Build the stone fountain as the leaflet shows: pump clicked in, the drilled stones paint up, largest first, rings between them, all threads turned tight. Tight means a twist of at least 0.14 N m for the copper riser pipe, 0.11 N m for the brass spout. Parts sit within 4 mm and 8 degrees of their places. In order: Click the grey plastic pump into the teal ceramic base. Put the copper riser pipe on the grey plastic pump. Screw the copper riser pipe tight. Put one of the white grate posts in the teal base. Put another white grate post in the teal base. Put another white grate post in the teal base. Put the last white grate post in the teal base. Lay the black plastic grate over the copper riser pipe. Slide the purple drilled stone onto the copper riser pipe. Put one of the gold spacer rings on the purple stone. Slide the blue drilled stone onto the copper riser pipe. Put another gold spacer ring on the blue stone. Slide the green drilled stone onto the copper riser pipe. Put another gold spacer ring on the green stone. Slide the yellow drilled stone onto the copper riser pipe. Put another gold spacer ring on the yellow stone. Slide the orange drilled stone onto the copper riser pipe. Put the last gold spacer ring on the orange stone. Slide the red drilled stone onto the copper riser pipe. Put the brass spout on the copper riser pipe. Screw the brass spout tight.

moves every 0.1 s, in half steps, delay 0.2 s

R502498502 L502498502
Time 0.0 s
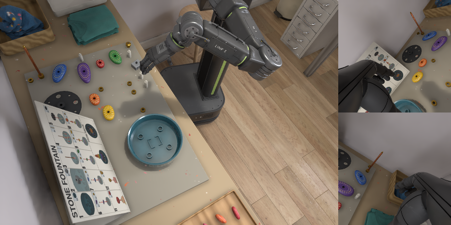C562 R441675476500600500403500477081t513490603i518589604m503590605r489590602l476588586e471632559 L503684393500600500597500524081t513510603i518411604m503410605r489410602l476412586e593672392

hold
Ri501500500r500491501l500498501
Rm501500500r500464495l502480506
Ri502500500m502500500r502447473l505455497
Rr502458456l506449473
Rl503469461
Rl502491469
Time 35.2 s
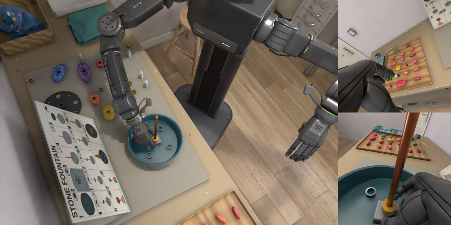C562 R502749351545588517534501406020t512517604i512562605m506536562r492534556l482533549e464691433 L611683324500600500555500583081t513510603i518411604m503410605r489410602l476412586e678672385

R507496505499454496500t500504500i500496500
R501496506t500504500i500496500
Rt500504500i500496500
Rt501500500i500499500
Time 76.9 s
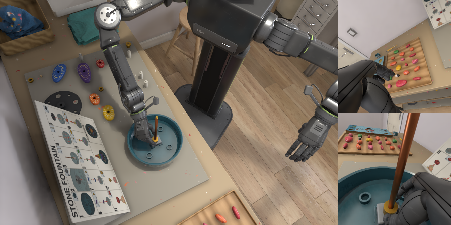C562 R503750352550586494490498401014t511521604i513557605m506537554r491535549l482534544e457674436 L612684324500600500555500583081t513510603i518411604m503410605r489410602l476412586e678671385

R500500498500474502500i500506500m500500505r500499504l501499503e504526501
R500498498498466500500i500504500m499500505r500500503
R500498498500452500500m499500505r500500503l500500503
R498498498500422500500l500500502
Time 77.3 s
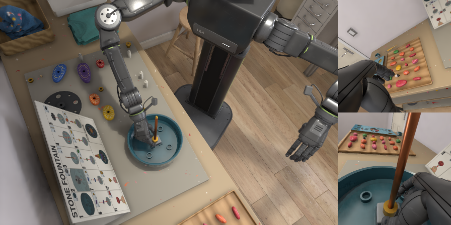C562 R503750351549587499500499400021t512517604i513563605m506537558r491534552l482533547e457676436 L612684324500600500555500583081t513510603i518411604m503410605r489410602l476412586e678671385

R500498498500400498500t500505500i499496500m500500503r500499503l500500503
R504496499499394496500l500500502
R508494499497410493500i500495500
R506494503497440495500t500503500i500495500
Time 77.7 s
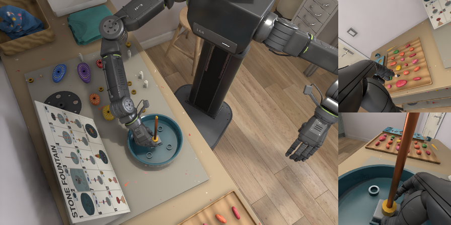C562 R503750351544587522545500411016t512520604i512560605m505536562r492534555l482533550e465690431 L611684324500600500555500583081t513510603i518411604m503410605r489410602l476412586e678671385

R503496505t500503500i500495500
Rt500498500i500495500
Ri500495500
Rt501503500i501496499
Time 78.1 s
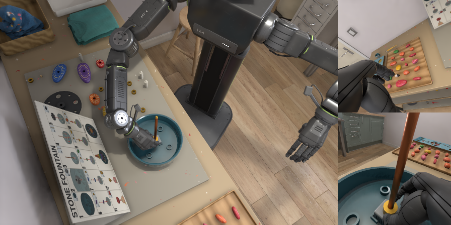C562 R504750351539586532566498425013t512521604i513556606m505536562r492533555l482533550e472692424 L611684324500600500555500583081t513510603i518411604m503410605r489410602l476412586e678671385

Rt501511498i501490497m500500498r500501498l501500498
Rt502516496i503485495m500500497r500500497
R499500504500510500500
R497500506500534500500t501514496i502485495m500500497r500500498l501500498e461492535
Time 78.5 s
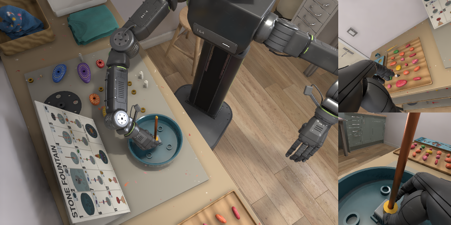C562 R504750351539587532566498425010t513523604i513554605m505537561r492534554l482533549e472692424 L612684324500600500555500583081t513510603i518411604m503410605r489410602l476412586e678671385

R495500507500562500500r500500498
R495500509500594502500m500500497r500500498l500500498
R496500512500606500500r500500498l500500498
R498498512496594497500e446422539
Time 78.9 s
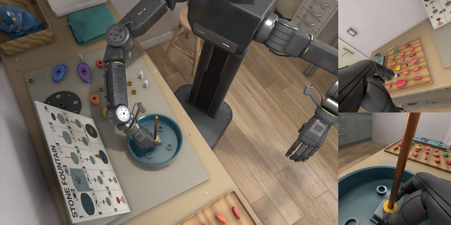C562 R503750351544587521544500410009t513523604i513554605m505537557r492534551l483533547e464690432 L612684324500600500555500583081t513510603i518411604m503410605r489410602l476412586e678672385

R501496510495568493500t500515496m500500498r500500498l500500498e471412508
R501498508497540493500e489428490
R499498508499522496500t500509498i501492498e498450488
Rt501502500i500499500m500500501r500500501l500500501
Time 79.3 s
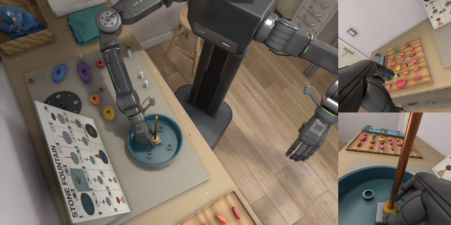C562 R503750351550587499501498400010t513523604i513553605m505537555r492533549l482533545e457677436 L611684324500600500555500583081t513510603i518411604m503410605r489410602l476412586e678671385

R499498506500508500500t501499500i500501500
R499498504500506500500t501498500i500501500e506472487
R502500502t500497500i500501500e506486489
R502500500500496502500t500497500i500502500
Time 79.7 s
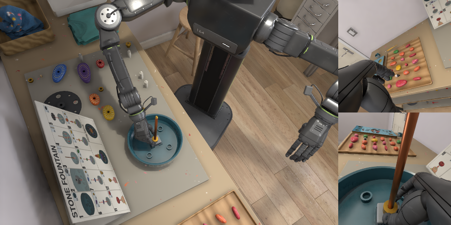C562 R503750352550586496496498400012t513522604i513556606m505537556r492533550l482533545e457672434 L611684324500600500555500583081t513510603i518411604m503410605r489410602l476412586e678672385

R502500500500480502500t500495500i500506500m500500502r500500501l500500501
R500498500500458502500m500499503r500500502l500500503
R496498499500434500500m500500505
R498498498500410498500m500500504r500500502l501500503
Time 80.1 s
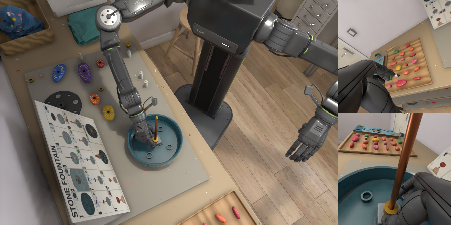C562 R504750351549587501504499400019t513517604i513561606m505536558r492533551l482533547e457679436 L612684324500600500555500583081t513510603i518411604m503410605r489410602l476412586e678672385

R502496498499396496500t499506500i500494500m500501503r500500504
R506496499499398494500
R508496501499416494500i500494500l500500501
R506496503499446496500t500504500i500494500
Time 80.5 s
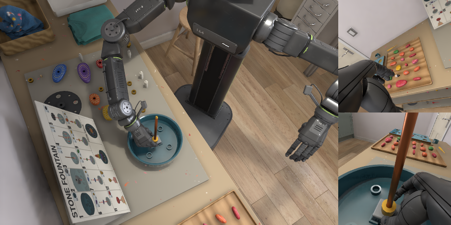C562 R503750351543587525552500414015t512520604i513558606m505537562r492533555l482533549e467692430 L611684324500600500555500583081t513510603i518411604m503410605r489410602l476412586e678672385

R503496505t500499500i500493500
Rt500501499i500497499
Rt501507498i502492497r500501499l500500499
Rt501513497i502486495m500500497r500500498l500500498
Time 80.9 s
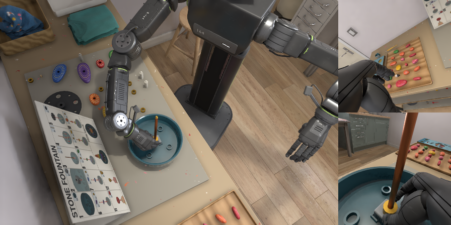C562 R504750351538586534570498428012t512521604i512555606m505537562r492533556l482533550e475692422 L612684324500600500555500583081t513510603i518411604m503410605r489410602l476412586e678672385

R499498504500500502500t501515496i503483494r500500497l501500498
Rt501512497i502486495l501500498
Rt501507498i502490497m500500497r500500498l501500498
Rt500505499i501492498r500500498l500500498
R499498504500508500500m500500497r500500498l500500498
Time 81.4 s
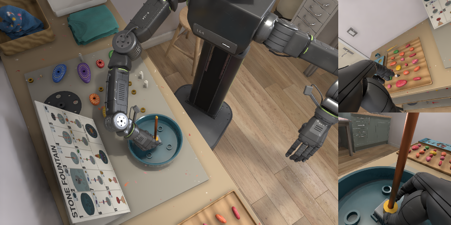C562 R504750351537586534570498429010t513523604i513554605m506537559r492533552l483533547e474692422 L611684324500600500555500583081t513510603i518411604m503410605r489410602l476412586e678672385

R497498506500528500500m500500497r500500498e463494533
R495498507500554500500i501492498r500501498l500501499
R495498509500582502500t501507499l500501499
R494498511498600500500t501508498i501490497l500501499
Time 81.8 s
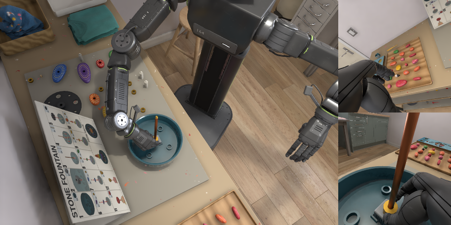C562 R504750351539587531564499424011t512523604i513554605m506537555r492533550l482533545e470692426 L612684324500600500555500583081t513510603i518411604m503410605r489410602l476412586e678672385

R496498512498602500500t501510498i502489497m500500499r499501499l500501499e430440567
R498496512497588495500t500511497i502487496l500501499e451408531
R501496510495566495500t500513497i502486496m500501499r500501498l500501499e476406497
R501496510497542495500t500515496i502485495l500500499
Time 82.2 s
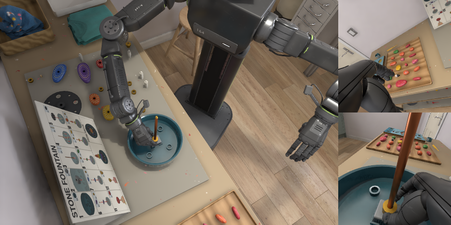C562 R503750351548588506513500401010t513523604i513553605m506537554r491535549l482535544e458684437 L612684325500600500555500583081t513510603i518411604m503410605r489410602l476412586e678671385

R501496508499524496500t501513496i502488496m500500499r500501499
R501496508499514496500t500508498i501493498e499480496
R501496506t500501500i500498500m500499500r500500501e497502504
R501496504500508500500t501499500i500500499m500500501l500500501e497516508
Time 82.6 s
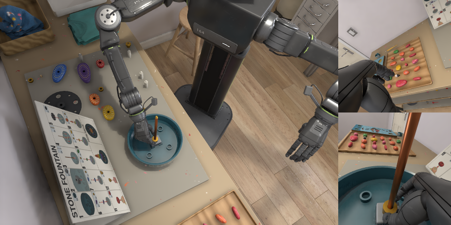C562 R503750351550587496494498400010t513523604i513554605m506538553r492536547l482535543e457674435 L612684324500600500555500583081t513510603i518411604m503410605r489410602l476412586e678671385

R501498504500506500500t501498500i500500499e496520512
Rt501497500i500501499e496518512
R501500504500496500500t500497500i500501500e500502502
R500500502500486500500t500494500i500507500m500499502r500500501l500500501e505504493
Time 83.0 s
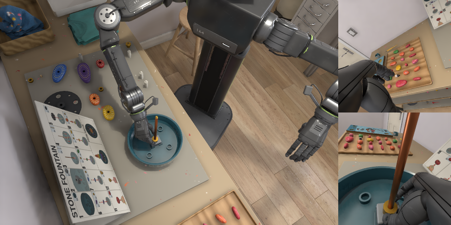C562 R503750352550586494490498400013t513521604i512556605m506538554r492535548l482535544e456676437 L611684324500600500555500583081t513510603i518411604m503410605r489410602l476412586e678672385

R498498498500472500500t500496500i501508500m500499505r500499504l501499502
R498498498500458500500i500505500l500499502
R500498498500432500500i500501500m500500505r500500503l501498503
R501498496500404500500t500502500m499500505r500499504l500499504
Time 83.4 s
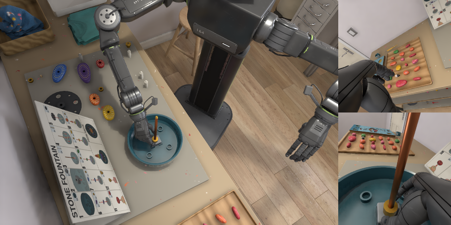C562 R503750351550587498499499400021t513516604i513563605m506536557r492535551l482534545e457680438 L612684324500600500555500583081t513510603i518411604m503410605r489410602l476412586e678671385

R505496497499394496500t500505500i500495500e575560428
R508494497497398493500l500500502
R508494501497426493500t500504500i500495500
R506494503496456497500t500503500i500495500
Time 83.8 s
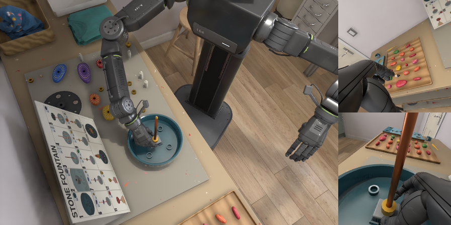C562 R503750351544587523545500411017t513519604i513561605m505536562r492534555l482533549e466691430 L611684324500600500555500583081t513510603i518411604m503410605r489410602l476412586e678672385

R501496506498480500500t500503500i500495500
Rt500499500i500495500
Rt500498500i500495500
Rt500504499i500495498m500500499
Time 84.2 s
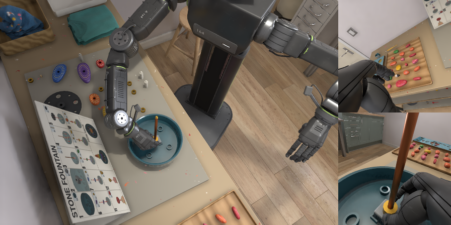C562 R503750351539586532566498425012t513522604i513556606m505536563r492533555l482533550e472692424 L611684324500600500555500583081t513510603i518411604m503410605r489410602l476412586e678672385

R500500502t501511498i502490497m500500498r500500498l500500498
Rt501516496i502485495m500500497l501500498
Rt501515496i502484495r500500497
R499498504500510500500t502523491i504476490m500500497l501500498
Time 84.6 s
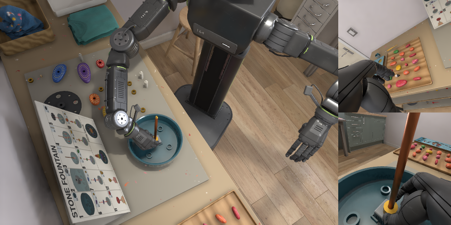C562 R503750351539586532566498425010t513523604i513555605m505536561r492533554l482533549e472692424 L612684324500600500555500583081t513510603i518411604m503410605r489410602l476412586e678672385

R497500504500524500500t503526489i505473487r500500498
R495500505500544500500t503528488i505472487m500500497r500500498l500500498
R495500507500558500500r500500498l500500498e443490561
R497500508500568500500i504472487m500500497r500500498
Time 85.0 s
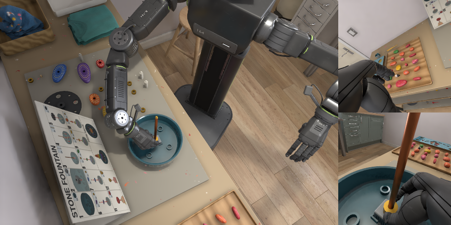C562 R503750351541586530561498421008t513524604i513554605m505537558r492533552l483533547e469692428 L612684324500600500555500583081t513510603i518411604m503410605r489410602l476412586e678672385

R497500508498572500500r500500498l500501498
R499498508498572500500
R499500508498570498500m500501498r500501498e465430519
R499500508498560498500e478414497
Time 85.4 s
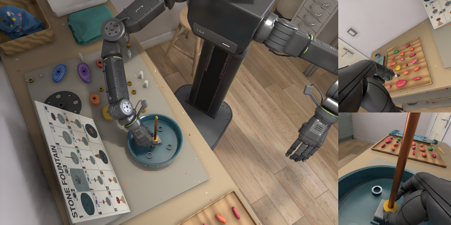C562 R503750351548587511524499403008t513524604i514554605m505537555r492533549l482534544e460688437 L612684324500600500555500583081t513510603i518411604m503410605r489410602l476412586e678672385

R499498508498544498500e493416481
R499498506498526498500
R499498506t505528488i504473487r499501499l500501499
hold
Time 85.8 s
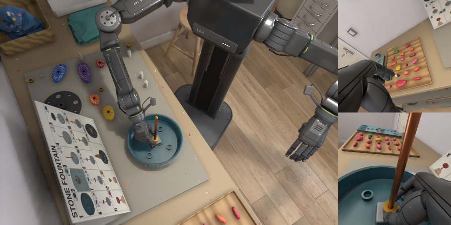C562 R503750352550587497496498400009t511524604i514553605m505538553r492534548l482534544e457675436 L612684324500600500555500583081t513510603i518411604m503410605r489410602l476412586e678671385

hold
hold
hold
R499500504500504500500e500498500
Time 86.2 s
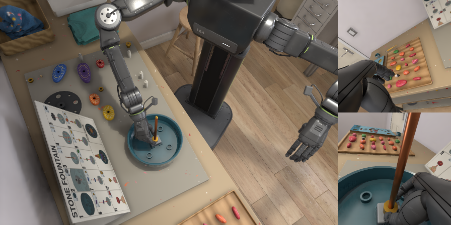C562 R503750352550587496495498400009t512525604i514554605m505538553r491535547l482535543e457673435 L611684324500600500555500583081t513510603i518411604m503410605r489410602l476412586e678671385

R499500504500506500500
R499500504500508500500
R499500504498510500500
Rt507527489r500501500
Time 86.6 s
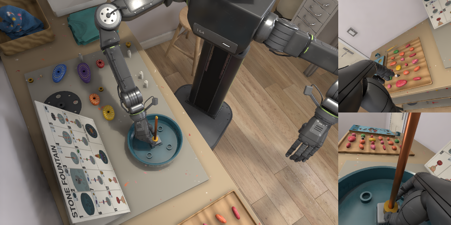C562 R503750352550587495493499400008t511525604i514554605m505538553r491535547l482535543e457673435 L612684324500600500555500583081t513510603i518411604m503410605r489410602l476412586e678671385

hold
R498500502
R498500502500502500500
hold
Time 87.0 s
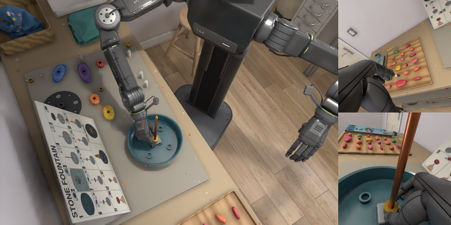C562 R503750352550586493489498401009t512525604i514554605m505538553r492536547l482535543e456676437 L611684324500600500555500583081t513510603i518411604m503410605r489410602l476412586e678671385

hold
R501500504500510500500
R501500504500520500500t508527488
R501500506500538500500
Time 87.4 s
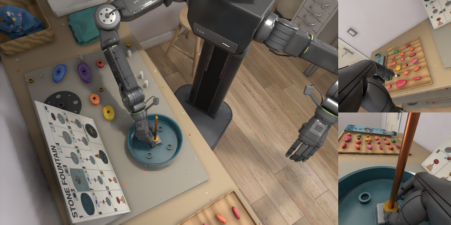C562 R503750352550587493488498401009t512525604i514554605m505538553r492536547l482535543e456676438 L612684324500600500555500583081t513510603i518411604m503410605r489410602l476412586e678671385

R501500506500550500500
R499500506498554500500
R499498506498548500500
R497498504498534500500
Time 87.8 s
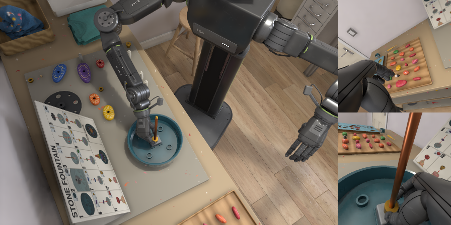C562 R504750352547587483467499405008t511526603i514555606m505538553r492536547l482535543e456689445 L611684324500600500555500583081t513510603i518411604m503410605r489410602l476412586e678671385

R498500502498520500500
R498500502t511526489
hold
hold
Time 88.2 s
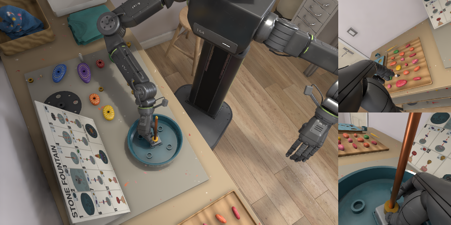C562 R504750352544587476454499411008t510525603i514555606m505538553r492536547l482535543e457694447 L612684324500600500555500583081t513510603i518411604m503410605r489410602l476412586e678671385

hold
Rt509521493i502478491
R498500502500498500500t503507498i500492498
Rt500499500i501500500
